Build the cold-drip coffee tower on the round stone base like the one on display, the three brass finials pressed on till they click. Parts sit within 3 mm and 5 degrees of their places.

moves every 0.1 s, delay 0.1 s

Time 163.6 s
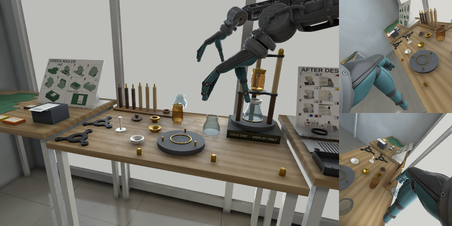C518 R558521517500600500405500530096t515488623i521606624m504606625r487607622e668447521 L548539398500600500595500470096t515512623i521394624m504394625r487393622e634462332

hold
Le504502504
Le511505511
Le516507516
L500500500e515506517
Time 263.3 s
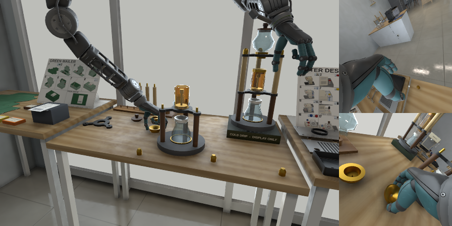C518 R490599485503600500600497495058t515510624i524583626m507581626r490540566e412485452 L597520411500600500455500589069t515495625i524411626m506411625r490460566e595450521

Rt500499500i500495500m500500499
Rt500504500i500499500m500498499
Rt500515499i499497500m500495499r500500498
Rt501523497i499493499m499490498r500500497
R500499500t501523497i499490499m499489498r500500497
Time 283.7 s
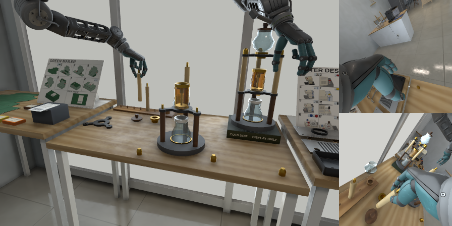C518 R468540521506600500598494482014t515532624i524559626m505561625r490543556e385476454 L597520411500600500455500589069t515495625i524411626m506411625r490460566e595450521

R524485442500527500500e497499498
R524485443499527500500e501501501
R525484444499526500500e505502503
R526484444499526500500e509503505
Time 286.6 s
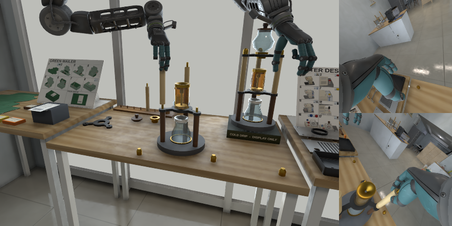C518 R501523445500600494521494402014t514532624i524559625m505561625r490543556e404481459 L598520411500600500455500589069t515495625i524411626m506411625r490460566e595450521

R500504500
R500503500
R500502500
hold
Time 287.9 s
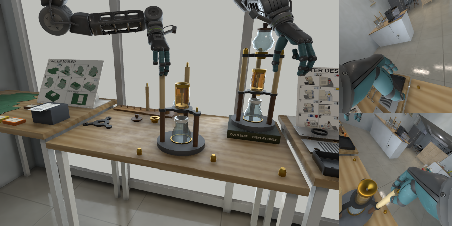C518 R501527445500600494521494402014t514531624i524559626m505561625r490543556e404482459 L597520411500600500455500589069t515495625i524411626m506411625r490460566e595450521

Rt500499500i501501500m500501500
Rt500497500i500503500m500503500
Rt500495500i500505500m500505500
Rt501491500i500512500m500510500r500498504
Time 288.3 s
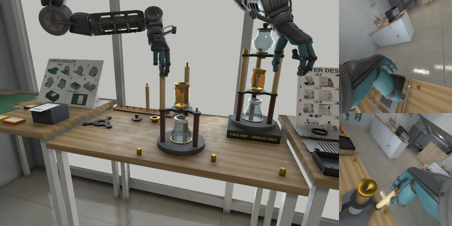C518 R500528445500600494521494402019t514529624i524561626m505563625r490543556e404482459 L597520411500600500455500589069t515495625i524411626m506411625r490460566e595450521

Rt501494500i500510500m501507500r500497506
Rt501497500i499506500r500498508
Ri499501500
Rr500500504
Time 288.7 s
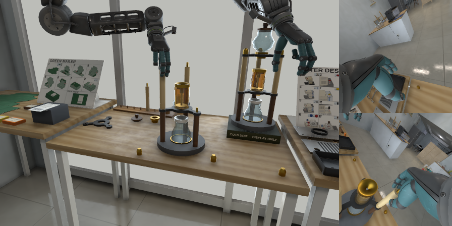C518 R500528445500600494521494402035t515522624i524571626m506571625r490540563e404482459 L597520411500600500455500589069t515495625i524411626m506411625r490460566e595450521

R500498500t500501500
R500493500
R500487500
R500483500
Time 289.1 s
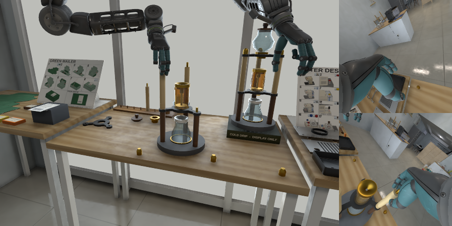C518 R500526445500600494521494402034t515523624i523571626m506571625r490540566e404481459 L597520411500600500455500589069t515495625i524411626m506411625r490460566e595450521

R500482500
R500482499e501501499
R500482501t500499500
R499483508
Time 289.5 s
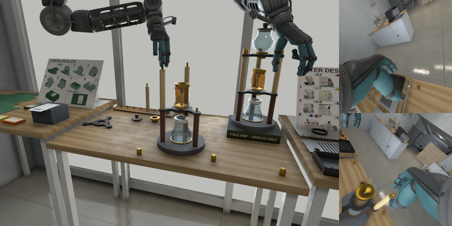C518 R500518445501600494521494402034t515523624i523571626m506571625r490540566e404481460 L597520411500600500455500589069t515495625i524411626m506411625r490460566e595450521

R499484519
R498489535
R498496549
R498504559
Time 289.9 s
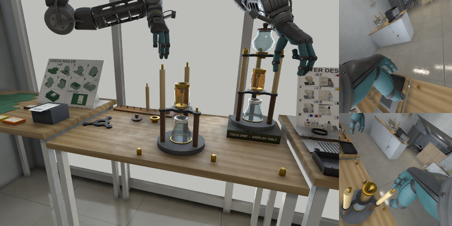C518 R500512456500600494521494402034t515522624i523571626m506571625r490540566e405480464 L598520411500600500455500589069t515495625i524411626m506411625r490460566e595450521

R499510562500499500500e502484535
R500515563500493500500
R500518563500487500500
R499522560500481500500
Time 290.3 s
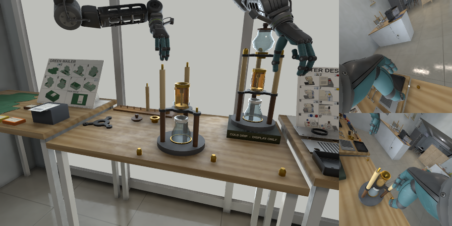C518 R500517482501600494527494404034t515522624i523571626m506571625r490540566e407475477 L597520411500600500455500589069t515495625i524411626m506411625r490460566e595450521

R498525560501477500500
R496527559501475500500e501501498
R493528558501473499500e503502497
R488527557501472500500e500502497
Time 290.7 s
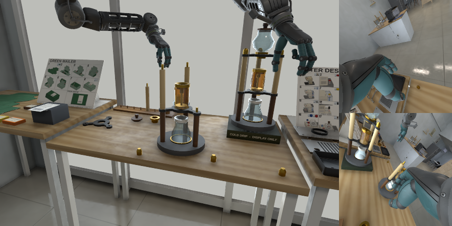C518 R499528508503600494558494419034t515522624i523571626m506571625r490540566e408473479 L597520411500600500455500589069t515495625i524411626m506411625r490460566e595450521

R482525556501471500500e499501498
R476522555501471500500e497501498
R470519554501471500500e495500498
R465516553501472500500e493499499
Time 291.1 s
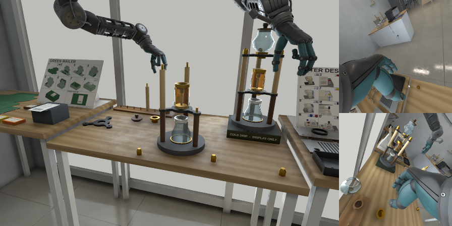C518 R491538532505600496586493449034t515522624i523571626m506571625r490540566e408474479 L598520411500600500455500589069t515495625i524411626m506411625r490460566e595450521

R463514550501473501500e494498500
R465516542501476501500e497499501
R472520533501480500500
R483522520501486500500
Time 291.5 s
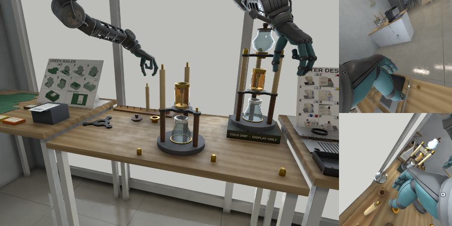C518 R476544552506600498599494484034t515522624i523571626m506571625r490540566e406473479 L597520411500600500455500589069t515495625i524411626m506411625r490460566e595450521

R493519509501491500500
R498511503
R499504500
hold
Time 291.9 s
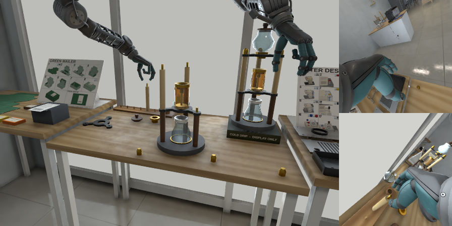C518 R473551557506600500600494495034t515522624i523571626m506571625r490540566e408473480 L597520411500600500455500589069t515495625i524411626m506411625r490460566e595450521

hold
hold
hold
R501504500500493500500
R501508500500487500500
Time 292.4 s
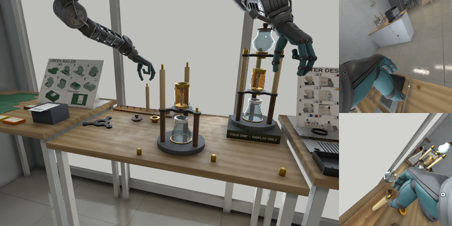C518 R473551557506600500600494496034t515522624i523571626m506571625r490540566e408473479 L597520411500600500455500589069t515495625i524411626m506411625r490460566e595450521

R501510499500484500500
R500510500500484500500
R501509499500485500500e504508486
R502510500500486500500t500505500i500494500m500495500
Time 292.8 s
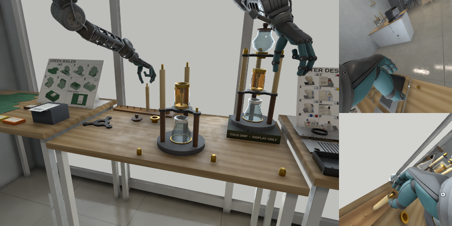C518 R473555556506600501598494519034t515522624i523571626m506571625r490540566e408476475 L597520411500600500455500589069t515495625i524411626m506411625r490460566e595450521

R502518500500491500500
R501524501t500505500i500494500m500495500
R501521500t500504500i500493500m500495500
R501513500t500504500i500494500m500495500
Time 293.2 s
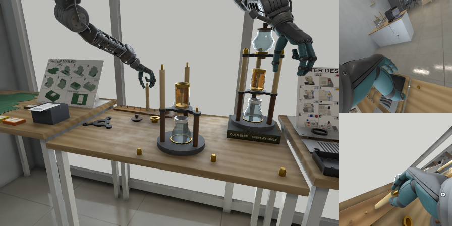C518 R474563556506600501595494530023t515527624i523565626m506566625r490540566e412478473 L597520411500600500455500589069t515495625i524411626m506411625r490460566e595450521

R500506500t500504500i500493500m500495500
Rt500502500i500493499m500495500
Rt500504499i500497499m500498499
R500501500t501512497i499495498m500496498r500501498
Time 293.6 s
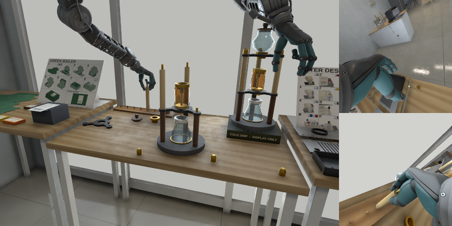C518 R474565556506600502595494530016t515528625i524558626m506561626r490540566e414477474 L597520411500600500455500589069t515495625i524411626m506411625r490460566e595450521

Rt502520493i498493497m499493496r500500497
R500499500500499500500t502521493i498491496m499492496r500500497
R500494499i498489496m499490496r500500497e490498501
R501487499r500500497
